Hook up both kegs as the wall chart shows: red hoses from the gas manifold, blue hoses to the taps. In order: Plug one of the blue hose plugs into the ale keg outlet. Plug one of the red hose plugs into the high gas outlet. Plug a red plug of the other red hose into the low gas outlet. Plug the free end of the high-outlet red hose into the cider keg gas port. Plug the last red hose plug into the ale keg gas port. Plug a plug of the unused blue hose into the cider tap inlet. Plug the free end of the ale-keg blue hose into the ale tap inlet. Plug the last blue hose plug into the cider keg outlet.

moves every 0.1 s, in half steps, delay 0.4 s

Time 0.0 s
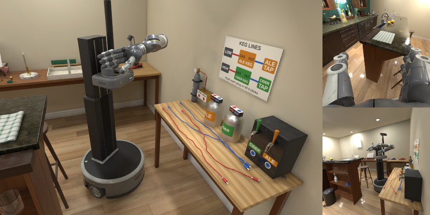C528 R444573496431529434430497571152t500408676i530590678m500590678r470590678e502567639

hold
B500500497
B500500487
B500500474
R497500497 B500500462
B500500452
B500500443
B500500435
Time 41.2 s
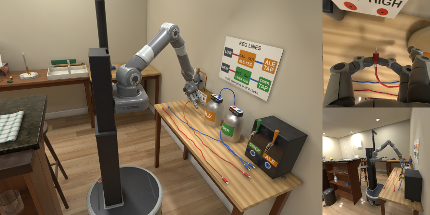C528 R578685637527596511545498411007t500483657i530594677m500513660r470603673e517542584

R508502505t500510495i500497501m500482490r500502498e505508502
R503500501t500510494i500501500r500503498e503502501
Ri500503499r500499500
Ri500504499r500497502
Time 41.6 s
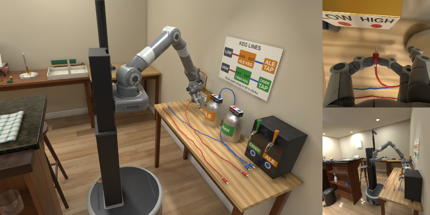C528 R585686640527596509539498408007t500483657i530593677m500513660r470603674e519548586

R500500500
hold
Ri500500499r500500499
R503500501500502500500
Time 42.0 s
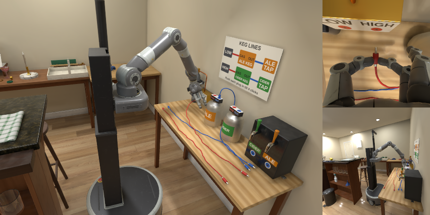C528 R586686641527596509539498408008t500482658i530591678m500513661r470605672e520548586

R505500502i500501499r500500499
R508500504r500496502
R510500505r500494503
R510498505
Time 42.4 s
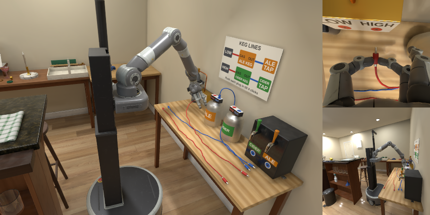C528 R586686641527596509539498408008t500482658i530594677m500513661r470601674e520548586

R510498505
R510500503499502503500
R511500502
R512500504
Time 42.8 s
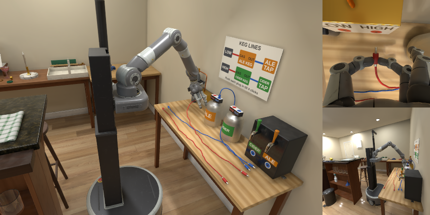C528 R588687641527596509538498408008t500482658i530594676m500513661r470600674e521550586

R510500505
R510498505
R510500505
R510500505
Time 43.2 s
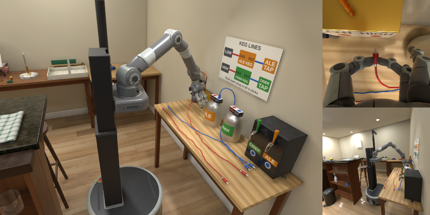C528 R590686642526596508537498407008t500482658i530595676m500513661r470596676e522551586

R510500503
R508500504501502502500
R508500505
R510498505500500500500
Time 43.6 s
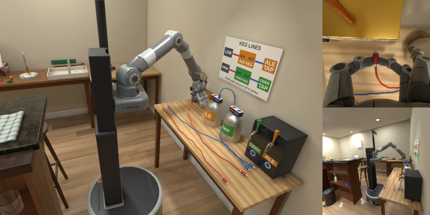C528 R593686643526596508537497407008t500482658i530595676m500513661r470596676e523553586

R508500504
R507500502
R509500501
R510500503
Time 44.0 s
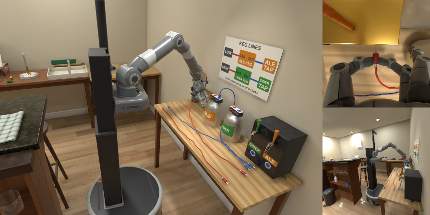C528 R595687644526596508537498407008t500482658i530595676m500513661r470596676e525555586

R508498504t500511494m500480487r500499500
R507498502t500514492m500476484
R507498502t500516490m500473481
Rt500518489m500471478
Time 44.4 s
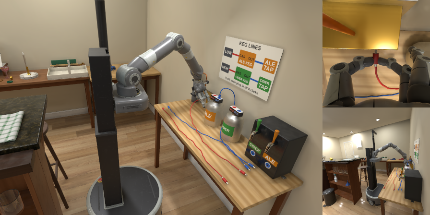C528 R596686645526596508537498407008t500482658i530595676m500513661r470596676e525556586

Rt500520487m500468475
Rt500522486m500466473
hold
R506498500
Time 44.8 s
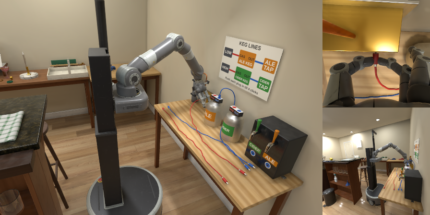C528 R597687646525596508537498407007t500482658i530595676m500513661r470595676e526557586

R511496502
R516496503
R517496505
R517496505
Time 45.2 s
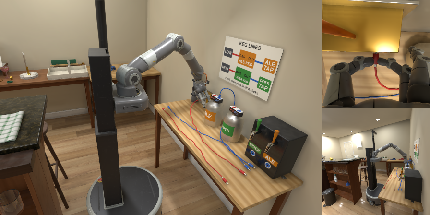C528 R597687646525596508537498407007t500482658i530595676m500513661r470595676e526557586

R522496507
R526494508
R529494509
R529494509
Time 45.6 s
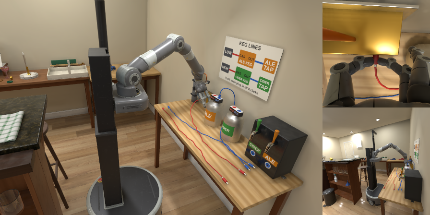C528 R598687646525596508537498407007t500482658i530595676m500513660r470595676e526558586

R524496508
R519496506
R511498500
R503498497
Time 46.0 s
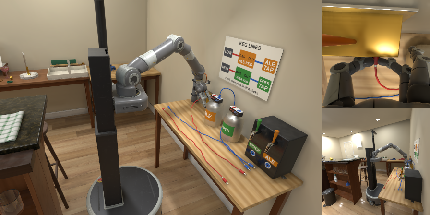C528 R600686647525596508537498407007t500483658i530595676m500513661r470595676e527560587

R501498497
hold
hold
Rt500516490m500474482
